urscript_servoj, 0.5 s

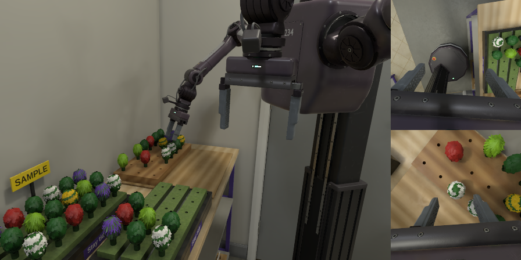R joints 44 107 -86 111 -26 2 80, 345 -496 171, 37 9 -92, 23 -97 0, 62. L joints 157 62 -135 137 -83 31 -159, 332 258 417, 0 0 -100, 72 -70 0, 110. Torso joints 835. Base. Camera 566 690 546, -26 -93 -28, -96 26 2
servoj([0.7607, 1.8621, -1.4927, 1.9298, -0.4460, 0.0412, 1.4036]) # right
rq_move(111) # right
servoj([2.7434, 1.0855, -2.3559, 2.3916, -1.4432, 0.5386, -2.7743]) # left
rq_move(0) # left
set_torso([0.835])
set_base([0.000, 0.000, 0.0000])

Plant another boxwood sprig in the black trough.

servoj([0.6998, 1.8683, -1.5905, 1.6410, -0.3109, 0.3067, 1.2797]) # right
servoj([2.7422, 1.0848, -2.3567, 2.3901, -1.4426, 0.5372, -2.7754]) # left
